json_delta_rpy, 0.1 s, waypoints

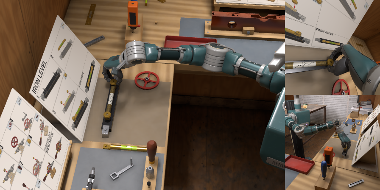R 745 -28 63, 0 1 -100, 98 -19 0, 24, tips 14 27 124, 24 68 125, 6 64 126, -9 40 64, -21 39 58. Base. Camera 29 1102 1426, 31 -60 -74, -89 -45 -1

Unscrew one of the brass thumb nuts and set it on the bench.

{"arm": {"position": {"x": -0.9, "y": 1.8, "z": -2.0}, "rotation": {"roll": -0.2, "pitch": 0.1, "yaw": -16.7}, "grip": 0.15, "thumb": {"thumb_x": 1.5, "thumb_y": 9.5, "thumb_z": -1.9}, "index": {"index_x": -0.2, "index_y": -3.9, "index_z": -1.0}, "middle": {"middle_x": 0.0, "middle_y": -3.9, "middle_z": -1.9}, "ring": {"ring_x": -1.0, "ring_y": 0.2, "ring_z": 0.2}, "little": {"little_x": 0.0, "little_y": 0.9, "little_z": 0.1}}, "base": {"forward": -0.1, "left": 0.1, "turn_left": 0.0}}
